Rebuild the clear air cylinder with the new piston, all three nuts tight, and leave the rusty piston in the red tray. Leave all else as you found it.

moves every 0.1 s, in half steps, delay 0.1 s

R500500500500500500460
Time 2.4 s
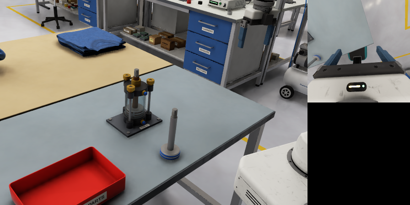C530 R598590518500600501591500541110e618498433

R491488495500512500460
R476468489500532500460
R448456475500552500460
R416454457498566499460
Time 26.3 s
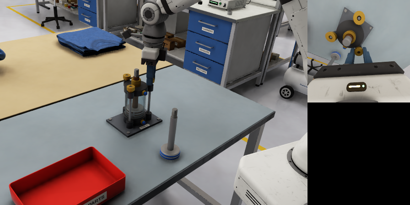C530 R505615481500600500498500600025e576512439

R500498500499374502500
R500498500498374499500
R500498500500374500500
R500498500500374500500
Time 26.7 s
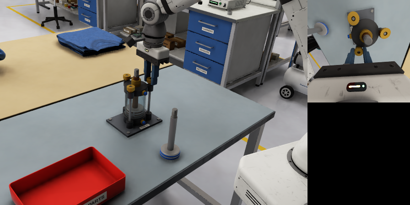C530 R505615481500600501420499561025e576512439

R500498500498374499500
R500498500498374499500
R500498500500374500500
R500500500500374500500
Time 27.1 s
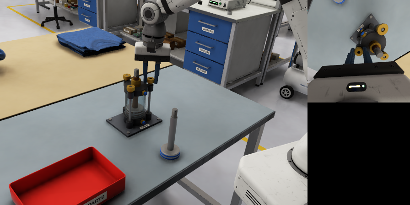C530 R505615481500600500403500476025e576512439

R500500500500382500510
R500500500500424500508
R501500498500468500500
hold
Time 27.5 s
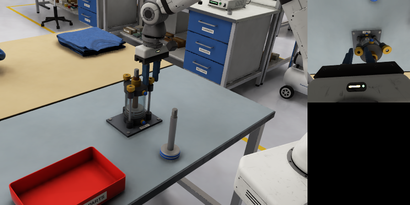C530 R505615481500600500431500427035e576512439

R500498500500508500500
R500498500500552500500
R500500500500596500500
R500500500500620500500
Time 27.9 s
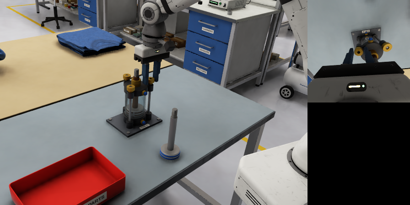C530 R505615481500600500411500454033e576512439

R500500500500626500500
R500500500500626500500
R502500501500626500500
R502500501500626500500
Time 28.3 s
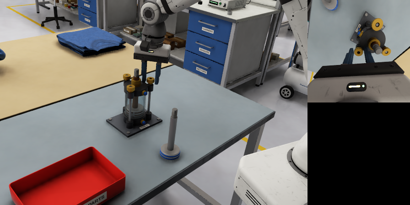C530 R505615481500600500409500540033e576512439

R500500500500626500500
R500500500501626498500
R500498500501626498500
R501498498500626500500
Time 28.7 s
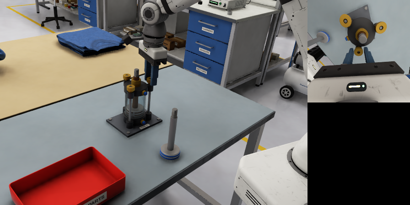C530 R505615481500600500475500597033e576512439

R501500498500626500500
R500500500500626500500
R499500502500626500500
R500500500500626500500
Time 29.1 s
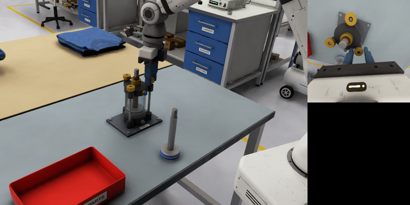C530 R505615481500600500560500580033e576512439

R501500498500626500500
R500500500500626500500
R500498500500618500468
R500498500500576500500
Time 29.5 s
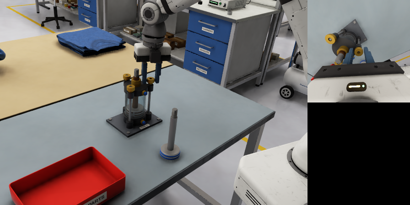C530 R505615481500600500600500504033e576512439

R500500500500530500500
hold
hold
hold
R500500500500492500500
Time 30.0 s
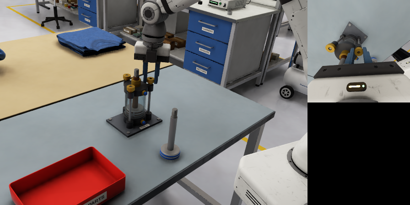C530 R505615481500600500600500491025e576512439

R500500500500450500500
R500500500500404500500
R500500500500380500500
R500500500500376500500
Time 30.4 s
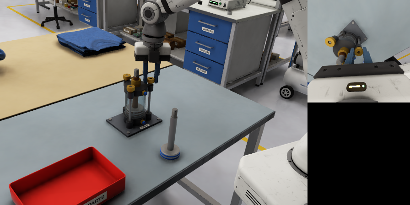C530 R505615481500600500594500535025e576512439

R500498500500374500500
R500498500500374500500
R500498500500374500500
R500498500500374500500
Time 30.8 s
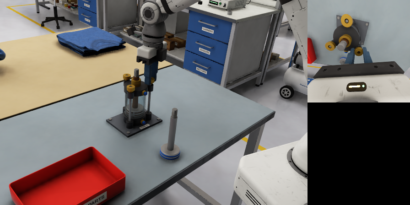C530 R505615481500600500531500595025e576512439

R500498500500374500500
R500498500498374499500
R500498500498374499500
R500496500498374499500
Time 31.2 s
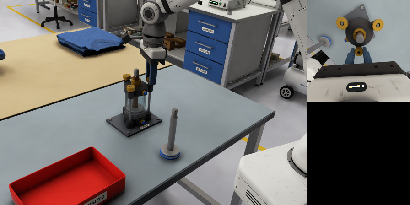C530 R505615481500600500445500584025e576512439

R500496500499374502500
R500496500499374502500
R500496500498374499500
R500496500500372500500
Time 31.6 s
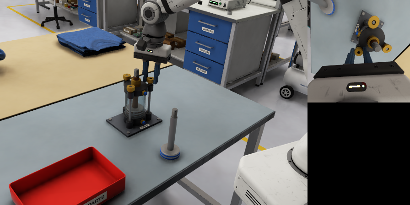C530 R505614481500600500400500498025e576512439

R500498500500374500500
R500500500499382502500
R500500500500424500500
R502500501500470500500
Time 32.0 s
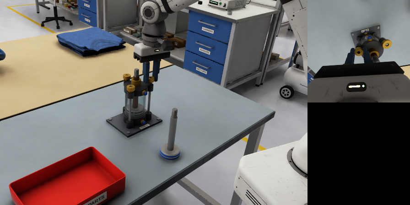C530 R505614481500600500428500431025e576512439

hold
hold
R500478500500504500500
R502458501500514500500
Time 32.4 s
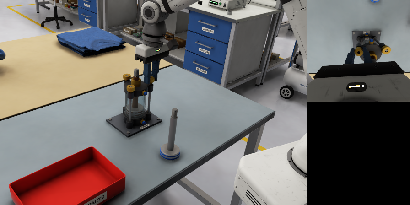C530 R505614481500600500431500427025e576512438

R512450511500546500500
R524460527500582500500
R540486548500606500500
R553512560500614500500
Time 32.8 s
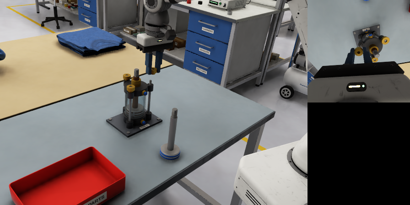C530 R508605485499600500408499461025e581510439

R557538565500616500500
R552556562501616498500
R545572554501618498500
R539582545501618498500
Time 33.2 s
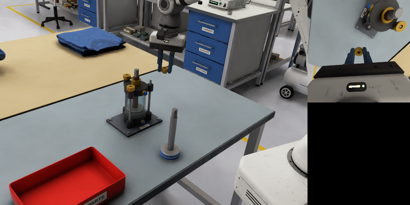C530 R519614497500600500409500542025e582512446

R533588535500618500500
R527592529500616500500
R519596523501616498500
R515596518501618498500
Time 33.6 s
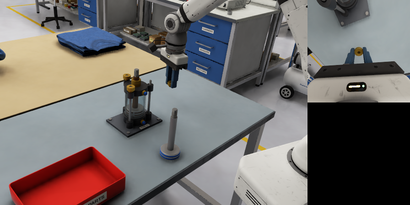C530 R526633505500600500470500596025e578518455

R510586510500618500500
R506572506502614501500
R503548502502598501500
R500530500500576500500
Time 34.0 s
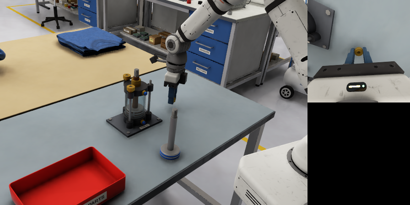C530 R528650507500600500550500587025e573525461

R500512500500544500500
hold
hold
R501500498500500500500
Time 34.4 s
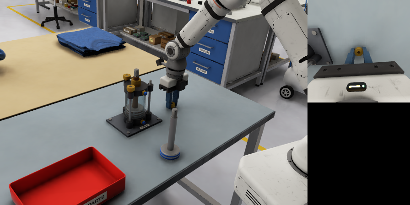C530 R528652507500600500571500570025e573526461

hold
R500500500500500500510
hold
R500500500
hold
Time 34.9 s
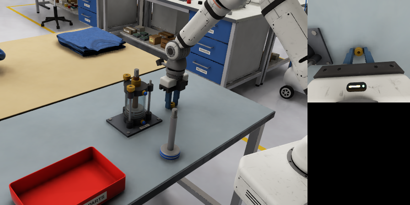C530 R528652507500600500571500570035e573526461

R500494500
R500474500500502500500
R500444500500506500500
R498408496500526500500
